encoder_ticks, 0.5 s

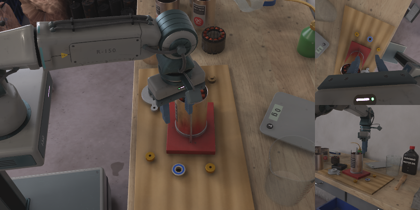R joints 65 43 72 84 -41 82 -102, 558 -207 209, 0 0 -100, -94 -34 0, 46. Torso joints 531. Camera 502 -737 868, 2 65 -76, 99 -10 -6
2783,2541,2865,2999,1580,2986,883,46,531

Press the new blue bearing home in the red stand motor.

2780,2605,2737,3096,1527,2811,1128,46,531
